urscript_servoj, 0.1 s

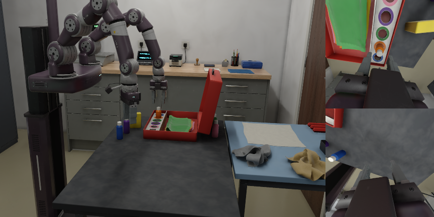R joints 19 39 6 117 1 18 -54, 394 -305 170, -1 1 -100, 56 -83 -1, 61. L joints -5 48 10 101 0 21 -86, 464 155 129, 0 0 -100, -100 2 0, 46. Torso joints 808. Base. Camera 668 -1562 586, -10 96 -28, 99 11 1
servoj([0.3377, 0.6807, 0.1097, 2.0383, 0.0114, 0.3193, -0.9406]) # right
rq_move(90) # right
servoj([-0.0823, 0.8363, 0.1716, 1.7599, -0.0018, 0.3672, -1.5044]) # left
rq_move(130) # left
set_torso([0.808])
set_base([0.000, 0.000, 0.0000])

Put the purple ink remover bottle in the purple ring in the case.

servoj([-0.0907, 0.8288, 0.1741, 1.7684, -0.0021, 0.3641, -1.4956]) # left
set_base([0.000, 0.000, 0.0001])
